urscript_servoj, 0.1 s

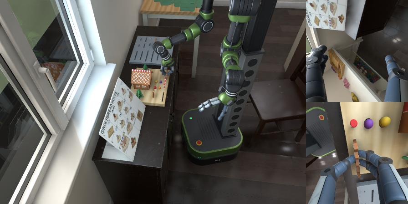R joints -11 -4 84 17 -110 31, 367 -139 857, 9 -3 -100, 94 -32 10, 2, tips 0 -10 145, 12 9 146, -12 9 146. L joints 71 -24 137 0 -105 -71, 250 449 1091, 68 10 -73, -74 8 -67, 126, tips 0 75 145, 12 -74 147, -12 -74 147. Torso joints 819. Base. Camera 631 1220 2161, -7 -65 -76, -98 17 -5
servoj([-0.1954, -0.0782, 1.4715, 0.3050, -1.9120, 0.5444]) # right
rq_move(252) # right
set_thumb([0.000, -0.010, 0.145]) # right
set_index([0.012, 0.009, 0.146]) # right
set_middle([-0.012, 0.009, 0.146]) # right
servoj([1.2362, -0.4186, 2.3897, 0.0004, -1.8348, -1.2360]) # left
rq_move(0) # left
set_thumb([0.000, 0.075, 0.145]) # left
set_index([0.012, -0.074, 0.147]) # left
set_middle([-0.012, -0.074, 0.147]) # left
set_torso([0.819])
set_base([0.000, 0.000, 0.0000])

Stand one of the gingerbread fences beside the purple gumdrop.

servoj([-0.1982, -0.0744, 1.4572, 0.3056, -1.9006, 0.5430]) # right
rq_move(255) # right
set_thumb([0.000, -0.009, 0.144]) # right
set_index([0.012, 0.008, 0.146]) # right
set_middle([-0.012, 0.008, 0.146]) # right
set_base([0.000, 0.000, 0.0005])
